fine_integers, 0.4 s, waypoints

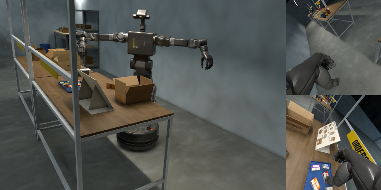R 440 -459 1104, 8 3 -100, 90 42 8, 60, tips 15 10 124, 21 84 126, 4 84 125, -12 85 122, -28 87 110. L 407 692 1104, -5 -5 -100, -76 -64 7, 40, tips 15 -19 124, 21 -74 126, 4 -75 125, -13 -75 121, -27 -77 109. Base. Camera 2438 697 1491, -91 -25 -32, -27 96 5
44036,-45897,110431,16618,26081,1079,5970,1502,954,12440,2102,8419,12556,415,8429,12529,-1238,8534,12175,-2769,8697,10952,40746,69219,110352,27886,-12982,-460,3992,1461,-1948,12422,2118,-7416,12561,363,-7463,12500,-1274,-7475,12141,-2745,-7702,10872,0,0,0

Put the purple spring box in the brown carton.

44003,-45902,110451,16616,26070,1088,6035,1517,922,12441,2099,8474,12551,443,8455,12529,-1244,8531,12174,-2769,8701,10950,40711,69213,110368,27884,-12981,-476,4032,1456,-1896,12420,2121,-7410,12563,364,-7534,12478,-1279,-7527,12189,-2715,-7679,10919,223,-1306,923
